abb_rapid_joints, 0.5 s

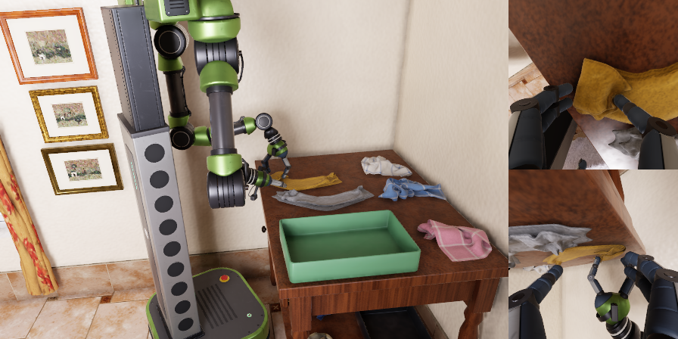R joints -66 -38 117 -67 -75 -18, 327 -63 823, 69 45 -56, -55 84 0, 90, tips 0 -54 145, 12 53 147, -12 53 147. L joints -24 -8 110 18 -73 146, 410 49 799, -6 9 -99, 55 -83 -10, 60, tips 0 39 145, 12 -38 147, -12 -38 146. Torso joints 629. Base. Camera -327 -1252 1542, 39 81 -43, 89 -46 -5
T_ROB_R: MoveAbsJ [-66.0,-37.9,116.5,-66.8,-74.6,-18.0], vmax, fine, tool0;
T_ROB_R: g_MoveTo 89.6;
T_ROB_R: Set_thumb [0.0,-53.6,145.4];
T_ROB_R: Set_index [11.5,53.1,146.8];
T_ROB_R: Set_middle [-11.5,53.1,146.7];
T_ROB_L: MoveAbsJ [-23.5,-7.6,109.5,18.4,-73.1,146.4], vmax, fine, tool0;
T_ROB_L: g_MoveTo 59.9;
T_ROB_L: Set_thumb [0.0,39.3,145.5];
T_ROB_L: Set_index [11.5,-37.7,146.7];
T_ROB_L: Set_middle [-11.5,-37.7,146.2];
Set_torso [629.3];
Set_base [0.0,0.0,0.0];

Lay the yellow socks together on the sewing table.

T_ROB_R: g_MoveTo 90.1;
T_ROB_R: Set_thumb [0.0,-53.9,145.4];
T_ROB_R: Set_index [11.5,53.5,146.7];
T_ROB_R: Set_middle [-11.5,53.4,146.6];
T_ROB_L: MoveAbsJ [-21.6,-10.2,109.5,22.7,-67.6,142.6], vmax, fine, tool0;
T_ROB_L: g_MoveTo 77.6;
T_ROB_L: Set_thumb [0.0,48.3,145.5];
T_ROB_L: Set_index [11.5,-46.8,146.7];
T_ROB_L: Set_middle [-11.5,-46.9,146.2];
